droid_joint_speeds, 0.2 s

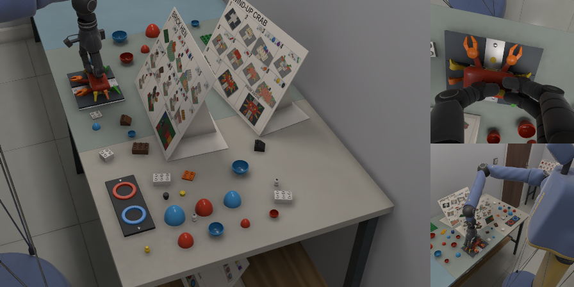R joints 88 11 -116 106 -65 -10 113, 604 73 845, 1 0 -100, 33 95 0, 5, tips 0 -16 158, 15 9 159, -15 13 160. Torso joints 818. Base. Camera -354 -1361 1999, 55 51 -66, 68 -73 1

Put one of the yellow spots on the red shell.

[0.00, 0.00, 0.00, 0.00, 0.00, 0.00, 0.00, 0.96, 0.000, -0.013, 0.005, 0.000, 0.000, 0.000, 0.000, 0.018, 0.007, 0.000, 0.000, 0.000, 0.00]
